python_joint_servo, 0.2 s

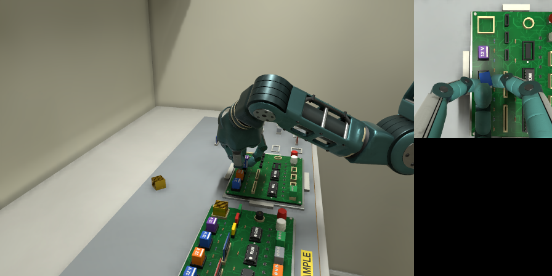R joints -2 17 100 -48 -86 -152, 487 -128 52, -10 -40 -91, -72 66 -21, 17, tips 0 -9 150, 18 10 153, 17 -10 115. Torso joints 672. Base. Camera 561 524 388, 1 -92 -38, -100 -1 0
arm.servo_j([-0.027, 0.292, 1.751, -0.835, -1.506, -2.657])
arm.gripper.move(0.017)
arm.move_thumb(0.000, -0.009, 0.150)
arm.move_index(0.018, 0.010, 0.153)
arm.move_middle(0.017, -0.010, 0.115)
torso.move(0.672)
base.move(0.000, 0.000, 0.000)

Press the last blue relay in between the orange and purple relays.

arm.servo_j([0.062, 0.301, 1.826, -0.659, -1.549, -2.687])
arm.gripper.move(0.002)
arm.move_thumb(0.000, -0.001, 0.145)
arm.move_index(0.007, 0.003, 0.147)
arm.move_middle(0.017, -0.009, 0.115)
